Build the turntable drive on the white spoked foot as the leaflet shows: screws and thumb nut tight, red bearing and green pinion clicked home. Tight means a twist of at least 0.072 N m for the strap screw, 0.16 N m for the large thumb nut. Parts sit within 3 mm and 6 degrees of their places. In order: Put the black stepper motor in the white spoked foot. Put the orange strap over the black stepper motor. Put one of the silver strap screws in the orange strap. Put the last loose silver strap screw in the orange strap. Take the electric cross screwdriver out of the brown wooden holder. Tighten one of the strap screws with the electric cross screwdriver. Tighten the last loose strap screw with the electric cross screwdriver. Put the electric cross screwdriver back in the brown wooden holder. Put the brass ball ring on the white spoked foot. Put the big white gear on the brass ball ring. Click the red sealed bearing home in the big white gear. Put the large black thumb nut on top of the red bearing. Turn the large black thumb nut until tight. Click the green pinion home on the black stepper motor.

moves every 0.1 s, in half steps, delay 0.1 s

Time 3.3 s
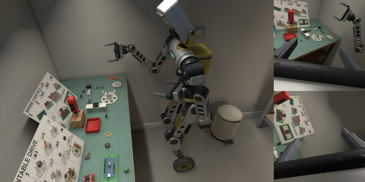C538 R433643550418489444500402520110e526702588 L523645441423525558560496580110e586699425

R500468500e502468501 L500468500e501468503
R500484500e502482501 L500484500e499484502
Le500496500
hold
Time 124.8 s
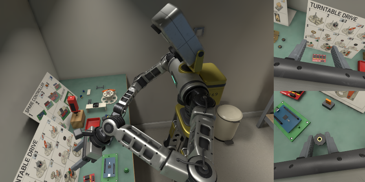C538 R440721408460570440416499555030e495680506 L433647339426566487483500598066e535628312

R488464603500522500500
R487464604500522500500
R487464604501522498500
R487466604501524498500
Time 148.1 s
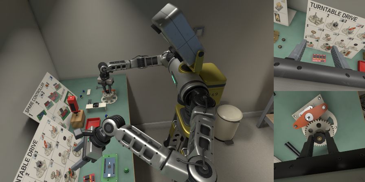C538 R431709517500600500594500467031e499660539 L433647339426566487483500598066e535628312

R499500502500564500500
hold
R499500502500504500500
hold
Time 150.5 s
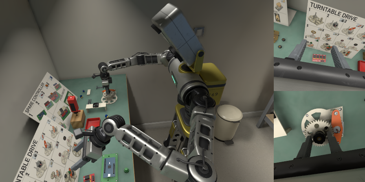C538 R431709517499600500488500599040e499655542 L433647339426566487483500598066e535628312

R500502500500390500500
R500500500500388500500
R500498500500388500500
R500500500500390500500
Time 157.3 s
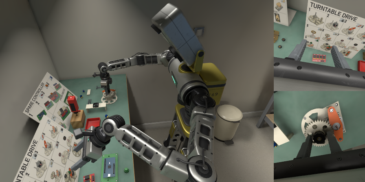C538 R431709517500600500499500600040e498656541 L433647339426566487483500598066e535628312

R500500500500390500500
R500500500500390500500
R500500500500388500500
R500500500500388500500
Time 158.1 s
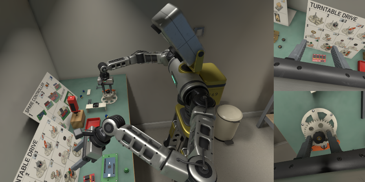C538 R430709517500600500401500489040e498652543 L433647339426566487483500598066e535628312

R500500500500390500500
R500500500500390500500
R500500500500390500500
R500500500500388500500
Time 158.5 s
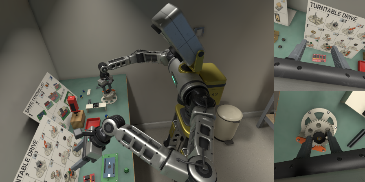C538 R431709517500600500441500420040e498650543 L433647339426566487483500598066e535628312

R500500500502396501500
R500500500500436500500
R500500500500478500500
hold
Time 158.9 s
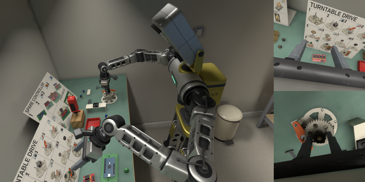C538 R430709517499600500496500400040e498649544 L433647339426566487483500598066e535628312

R500500500500500500460
hold
hold
hold
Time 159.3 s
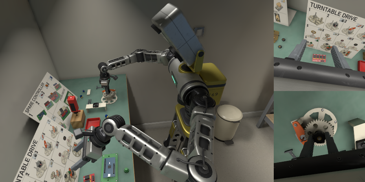C538 R430709517499600500497500400030e498649544 L433647339426566487483500598066e535628312

R500500500500508500500
R500500500500546500500
R500500500500588500500
R500500500500606500500
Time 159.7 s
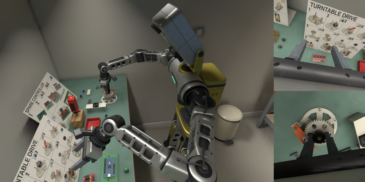C538 R430709517499600500473500404030e498649543 L433647339426566487483500598066e535628312

R500500500500610500500
R500500500498612499500
R500500500498612499500
R500500500500610500500
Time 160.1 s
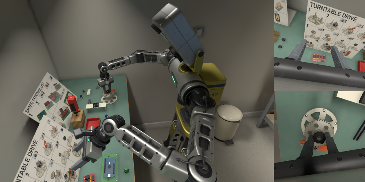C538 R431709517500600500411500455030e498651543 L433647339426566487483500598066e535628312

R500500500499610502500
R500500500499610502500
R500500500500610500500
R498500499500612500500e503514495
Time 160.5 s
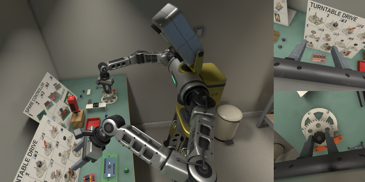C538 R431709517500600500406500535030e498652543 L433647339426566487483500598066e535628312

R498500499499612502500
R498500499499610502500
R497500501500610500500
R497500501500612500500
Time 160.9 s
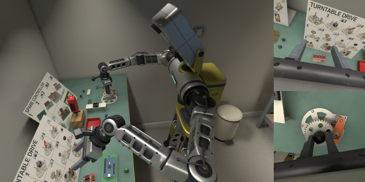C538 R431709517500600500453500588030e498654542 L433647339426566487483500598066e535628312

R497500501499612502500
R497500501499610502500
R497500501500610500500
R497500501500612500500
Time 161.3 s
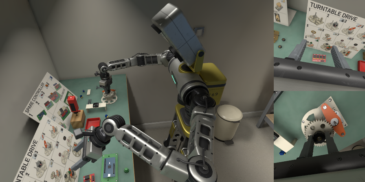C538 R431709517500600500543500590030e499656541 L433647339426566487483500598066e535628312

R499500502499612502500
R499500502499610502500
R499500502500610500500
R499500502500612500500
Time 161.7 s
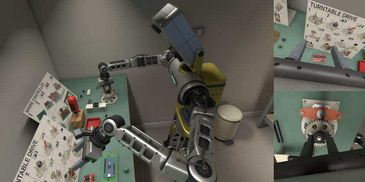C538 R431709517500600500596500529030e499658540 L433647339426566487483500598066e535628312

R499500502500612500500
R498500499500612500500
R498500499500606500500e501518489
R498500499500568500500
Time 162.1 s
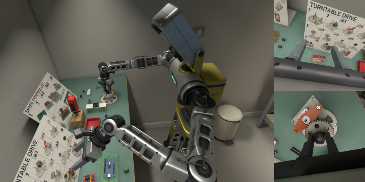C538 R431709517500600500586500450031e499661539 L433647339426566487483500598066e535628312

R497500501500526500500
hold
R499500502
R499500502500500500514
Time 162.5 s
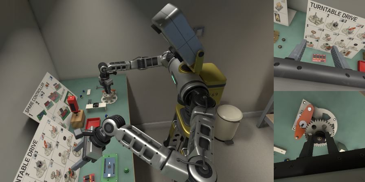C538 R431709517500600500575500433031e499663538 L433647339426566487483500598066e535628312

R499500502500500500513
hold
hold
R501498498500498500500
R501484498500484500500
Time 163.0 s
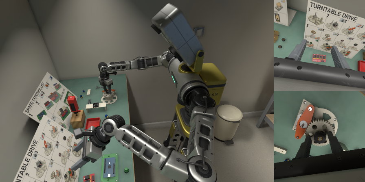C538 R430709517500600500575500433044e499662538 L433647339426566487483500598066e535628312

R500466500500470500500
R500454500500464500500
R500450500500458500500
R500466500500432500500
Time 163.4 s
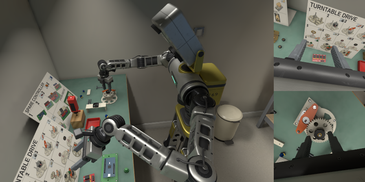C538 R431703517500600500585500448044e498660539 L433647339426566487483500598066e535628312

R500486500500406500500
R500498500500394500500
R500498500500390500500
R500496500502390501500
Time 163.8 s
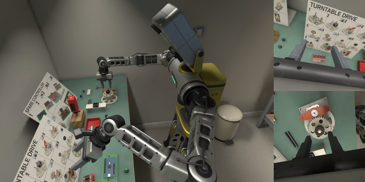C538 R431698517500600500600500509044e498656540 L433647339426566487483500598066e535628312

R500496500500390500500
R500498500500388500500
R500496500500388500500
R500496500500390500500
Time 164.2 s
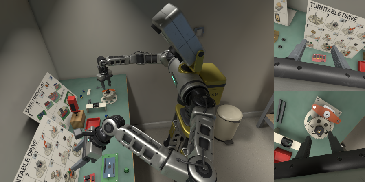C538 R431698517500600500560500580044e498653542 L433647339426566487483500598066e535628312

R500496500500390500500
R500496500500390500500
R500496500500398500500
R500498500500436500500
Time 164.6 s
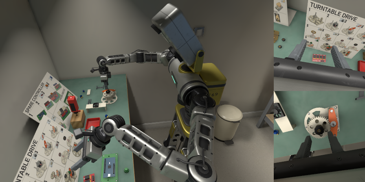C538 R431697517500600500492500600044e497650543 L433647339426566487483500598066e535628312

R500500500500476500500
hold
hold
R508500472495498504490
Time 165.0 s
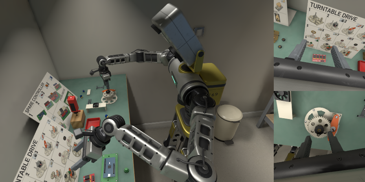C538 R431696517500600500454500589044e497650543 L433647339426566487483500598066e535628312

R516500441492492507500
R523500419491488509500
R526500405488484510500
R529500400486484509500
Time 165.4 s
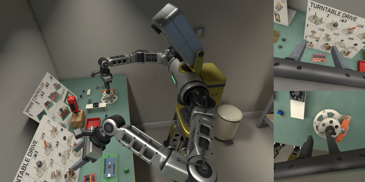C538 R434696506495600495449502586034e498652543 L433647339426566487483500598066e535628312

R530498398485484510500
R530500398485484510500
R528500397487484511500
R528500397487484511500
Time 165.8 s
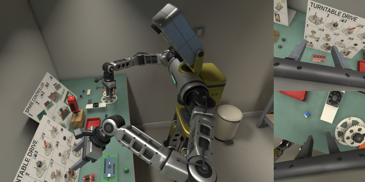C538 R439696486490598486440505580034e498655541 L433647339426566487483500598066e535628312

R530500398485484510500
R530502398486484509500
R530504398486484509500e485530456
R530506398485482510500
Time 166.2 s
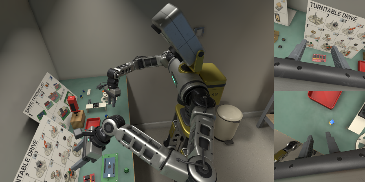C538 R445696464484595475430507571034e495660534 L433647339426566487483500598066e535628312

R530508398487484511500
R532512399487484511500
R530512398485484510500
R529514400485484510500
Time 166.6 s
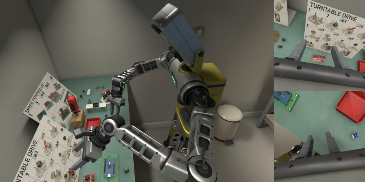C538 R453698439480590462420508560034e492667524 L433647339426566487483500598066e535628312

R531518401487484511500
R531520401487484511500
R531522401485484510500
R531522401485484510500
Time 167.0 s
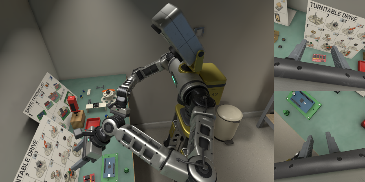C538 R459702417479584451413507549034e491672511 L433647339426566487482500598066e535628312

R530520402487484511500
R530522402487484511500
R530522402487486511500
R530520407488486510500
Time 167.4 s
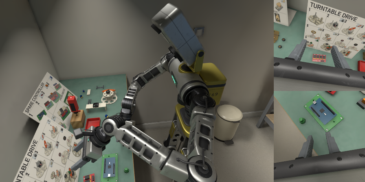C538 R465706398479578441408504539034e492677497 L433647339426566487482500598066e535628312

R527518415489486508500
R521514432489488508500
R516512449492492507500
R507506474
